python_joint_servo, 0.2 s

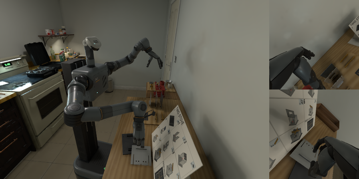R joints 51 72 -60 114 59 -101 128, 545 -313 83, -7 15 -99, 23 -96 -16, 16, tips 17 22 108, 26 66 109, 6 44 75, -13 40 67. L joints 60 84 -19 122 85 -96 51, 519 257 410, 0 0 -100, -100 0 0, 96, tips 17 13 122, 29 -106 123, 6 -107 125, -18 -107 121. Torso joints 669. Camera 667 -893 710, -25 87 -42, 96 28 2
right.servo_j([0.898, 1.252, -1.055, 1.994, 1.028, -1.760, 2.238])
right.gripper.move(0.016)
right.move_thumb(0.017, 0.022, 0.108)
right.move_index(0.026, 0.066, 0.109)
right.move_middle(0.006, 0.044, 0.075)
right.move_ring(-0.013, 0.040, 0.067)
left.servo_j([1.056, 1.465, -0.335, 2.135, 1.478, -1.684, 0.892])
left.gripper.move(0.096)
left.move_thumb(0.017, 0.013, 0.122)
left.move_index(0.029, -0.106, 0.123)
left.move_middle(0.006, -0.107, 0.125)
left.move_ring(-0.018, -0.107, 0.121)
torso.move(0.669)

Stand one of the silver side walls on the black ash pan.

right.servo_j([0.893, 1.238, -1.058, 1.978, 1.023, -1.750, 2.246])
right.gripper.move(0.014)
right.move_thumb(0.017, 0.025, 0.108)
right.move_index(0.025, 0.066, 0.109)
right.move_middle(0.006, 0.045, 0.075)
right.move_ring(-0.013, 0.040, 0.066)
left.servo_j([1.055, 1.466, -0.334, 2.135, 1.479, -1.684, 0.892])
